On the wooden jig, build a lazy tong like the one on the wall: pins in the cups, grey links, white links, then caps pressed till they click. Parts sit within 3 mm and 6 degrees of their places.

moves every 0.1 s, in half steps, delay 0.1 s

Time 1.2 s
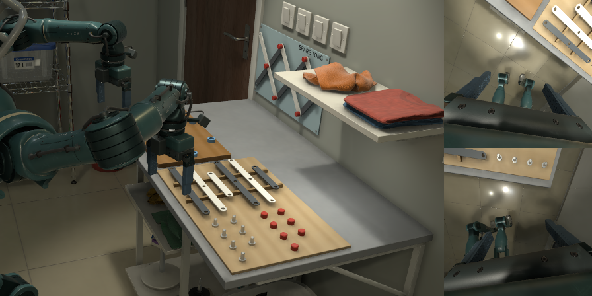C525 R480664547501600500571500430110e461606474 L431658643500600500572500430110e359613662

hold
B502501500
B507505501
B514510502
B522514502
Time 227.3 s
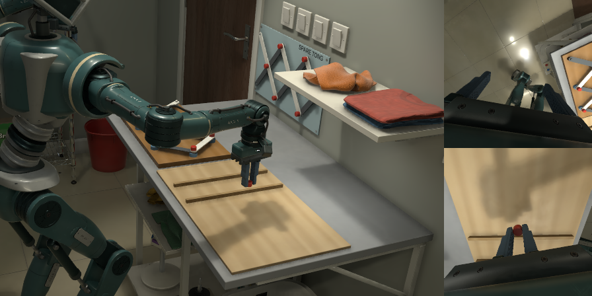C525 R531700620501600500420500439019e474640570 L358658778500600500597500474110e290630764

R450500593502490500500
R453500591502488500500
R453500591500488502500
R452500593500488502500
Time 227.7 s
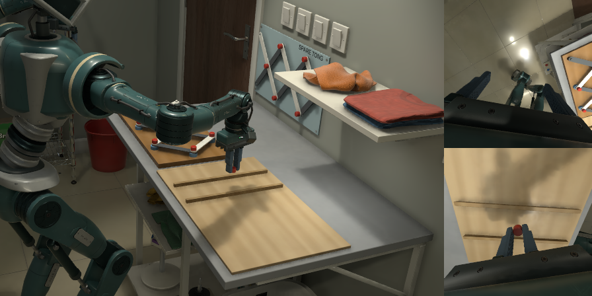C525 R520700641501600500426500433019e481640576 L358658778500600500597500474110e290630764

R452500593502490500500
R451500591502490500500
R451500589500488500500
R453500591500488500500e541492576 Le502500500
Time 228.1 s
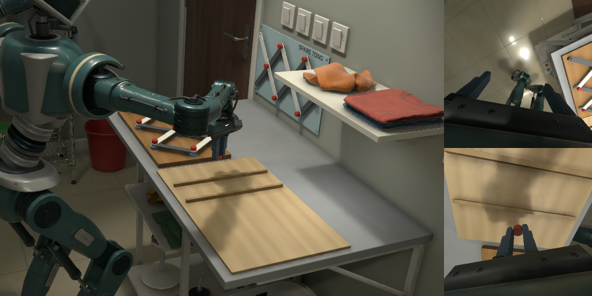C525 R509700661500600500432500427019e491639589 L358658778500600500597500474110e290630764

R455500592500490500500
R455500592500490500500
R453500591502490500500
R453500591502488500500
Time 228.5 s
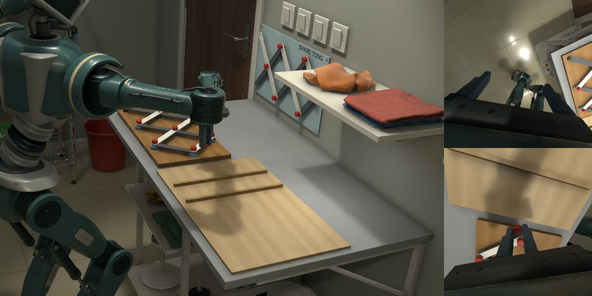C525 R498700682500600499438500421019e499638607 L358658778500600500597500474110e290630764

R453500591500488500500
R453500591500490500500e509496599
R453500591502490500500e500492599 Le499496498
R453500591502488500500
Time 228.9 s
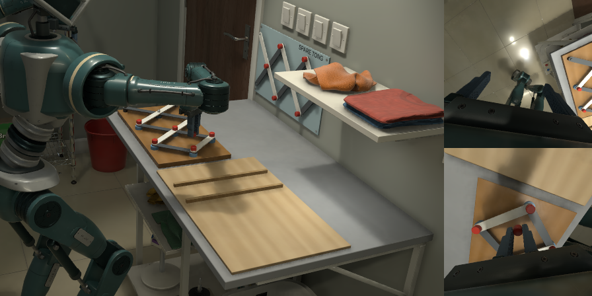C525 R487700703500600499445499417019e503638629 L358658779500600500597500474110e290630764

R453498591500488500500
R452500593500490500500
R455500592502490500500
R455500592502488499500e465498592
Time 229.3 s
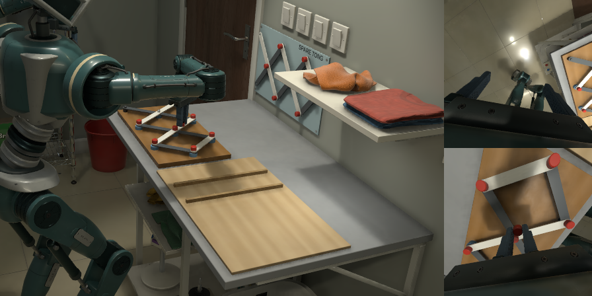C525 R477700723500600499452499412019e499638652 L358658779500600500597500474110e290629764

R452500593502488499500e459500593
R452500593502490500500e451504591
R453500591500490500500e442504587
R453500591500488500500e434504585
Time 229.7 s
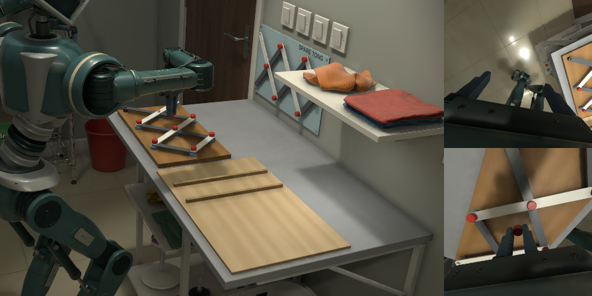C525 R466700744500600500460500408019e490639673 L358658779500600500597500474110e289629764

R455502590e428504575
R459506585502498499500
R470512563
R483516537
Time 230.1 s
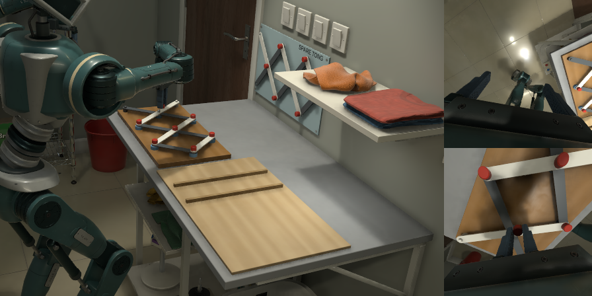C525 R455700763500600499465499406019e473640691 L358658779500600500597500474110e290629764

R494512515
R499506504
hold
hold
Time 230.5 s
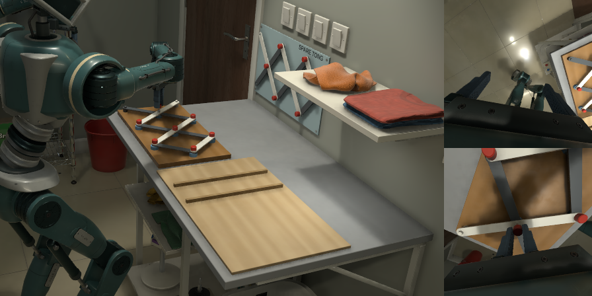C525 R453703768501600500465500406019e467642695 L358658778500600500597500474110e289629764

hold
R500508502
R500518502
R500520500
R502516500
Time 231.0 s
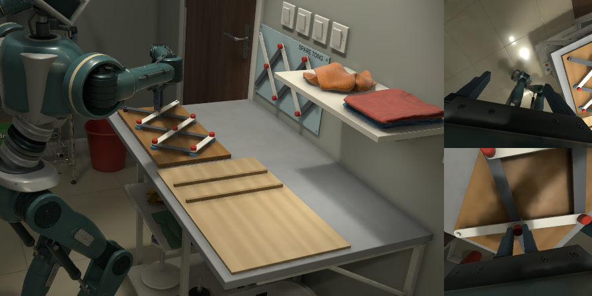C525 R453705768500600500465500406019e467643695 L358658779500600500597500474110e289629764

R500512500
hold
hold
hold
R500500500502500500510
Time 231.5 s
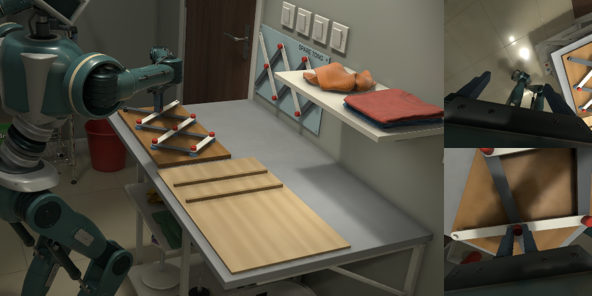C525 R453707768500600500465500406019e467644695 L358658778500600500597500474110e289629764

hold
R502500500500500500500
R500500500
R500492500
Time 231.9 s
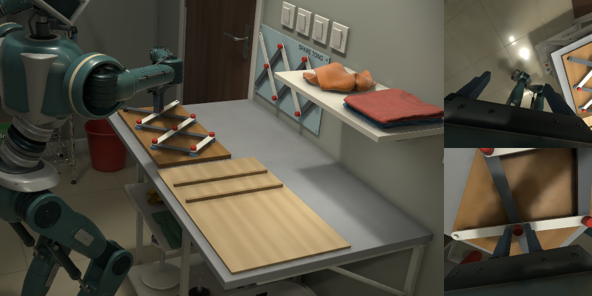C525 R453707768500600501465501406029e467644695 L358658778500600500597500474110e289629764

R500478500
R500476500
hold
hold
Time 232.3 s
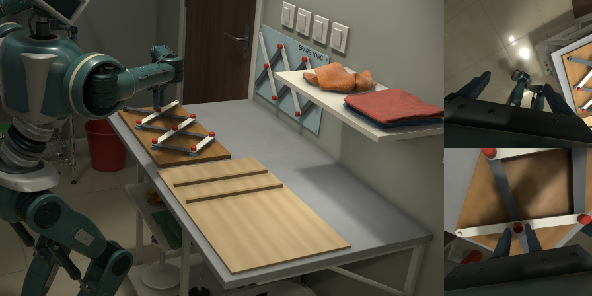C525 R453704768500600500465500406029e467643695 L358658778500600500597500474110e289629764

R500500500500500500471
hold
hold
hold
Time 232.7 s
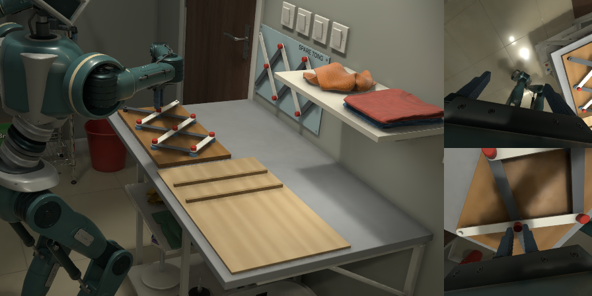C525 R453704768500600500465500406016e467643695 L358658778500600500597500474110e289629764

hold
hold
R500502500
R500508500
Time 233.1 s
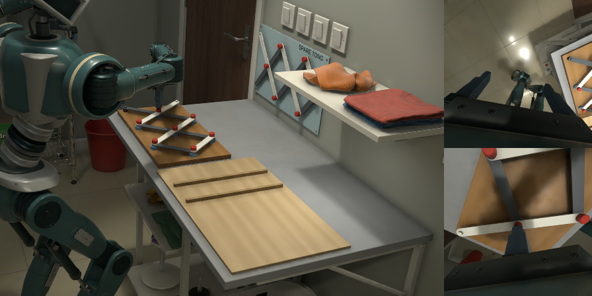C525 R453704768500600500465500406000e467642695 L358658778500600500597500474110e289629764

R500518500
R500524500
R500532500
R500538500
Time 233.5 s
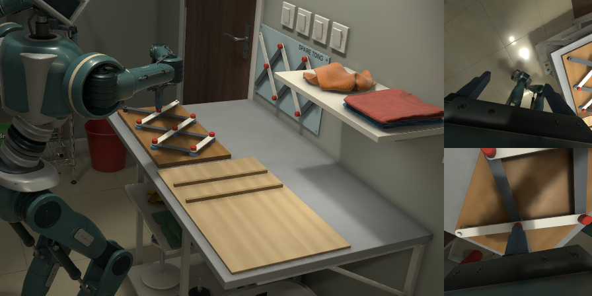C525 R453705768501600501465501406000e467643695 L358658778500600500597500474110e289629764

R500544500
hold
R500540500
R500520500
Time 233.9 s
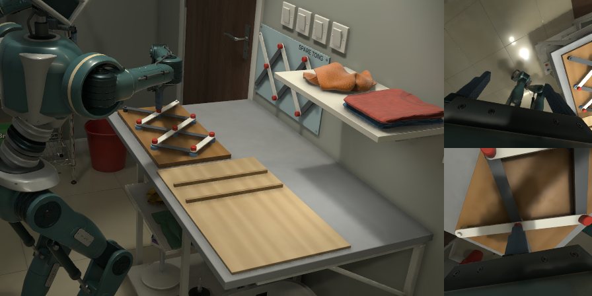C525 R453705768501600501465501406000e467644695 L358658778500600500597500474110e289629764

R500500500e502490499
R500496500
R500496500
hold
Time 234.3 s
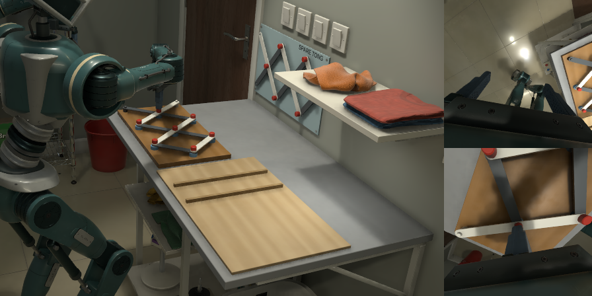C525 R453705769500600500465500406000e467643695 L358658779500600500597500474110e290630764

R500498500
R500496500500500500540
R500476500500500500540
R499452498500500500540
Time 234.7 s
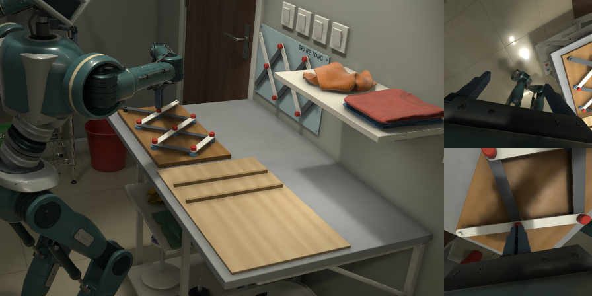C525 R453703768500600500465500406008e467642695 L358658779500600500597500474110e290629764

R497432487500500500540
R494420474500500500540
R491424454500500500540
R489434437e545456460
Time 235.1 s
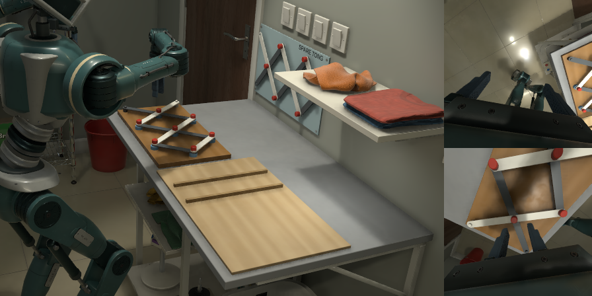C525 R452688764500600501465501406044e471635692 L358658779500600500597500474110e289629764

R488444425
R485452420
R483460420
R483466426
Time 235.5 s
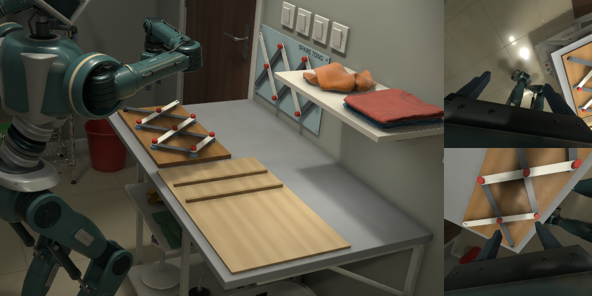C525 R449676748501600501465502406070e481627682 L358658778500600500597500474110e289629764

R489476444
R493484463
R496492483
hold
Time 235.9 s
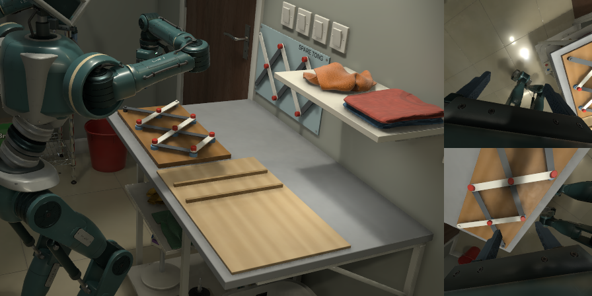C525 R447671737501600501465501406070e487624674 L358658778500600500597500474110e289629764

hold
R500502500498500500500
hold
hold
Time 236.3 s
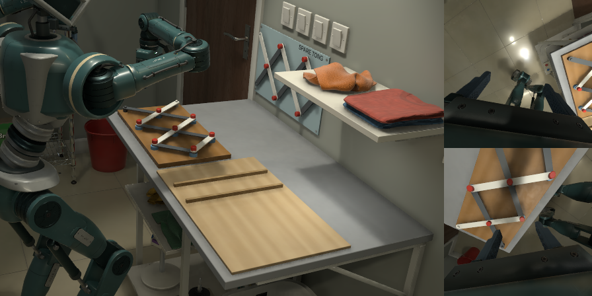C525 R447671737501600500465501406070e487624674 L358658778500600500597500474110e289629764

hold
hold
hold
hold
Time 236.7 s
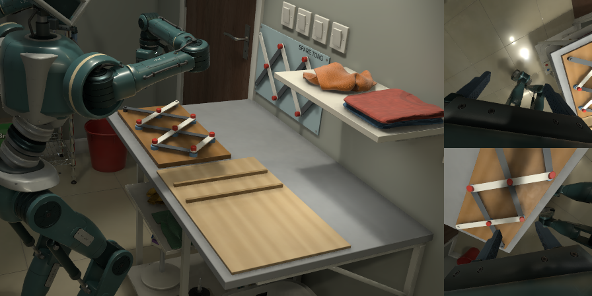C525 R447671737501600500465501406070e487624674 L358658778500600500597500474110e289629764

hold
hold
hold
hold
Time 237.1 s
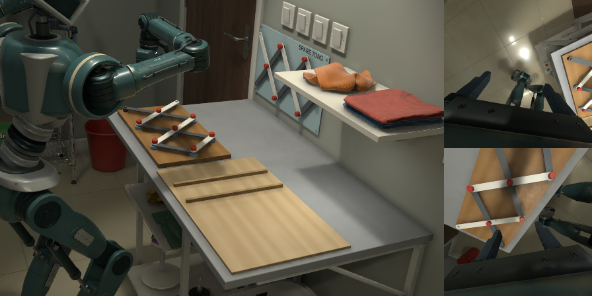C525 R447671737501600500465501406070e487624674 L358658778500600500597500474110e289629764

done
